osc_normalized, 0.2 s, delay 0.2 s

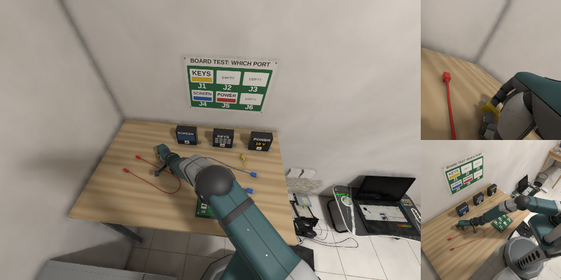R 249 759 8, -3 49 -87, 44 79 43, 0, tips 18 35 106, 19 56 108, 6 45 63. Base. Head 38 51. Camera 0 220 783, 50 39 -77, 61 -79 0

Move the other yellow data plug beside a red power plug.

[-0.032, 0.112, 0.001, 0.009, 0.030, 0.004, 1.00, 0.000, 0.000, 0.000, 0.000, 0.000, 0.000, 0.000, 0.000, 0.000, 0.000, 0.000, 0.000, 0.000, 0.000]
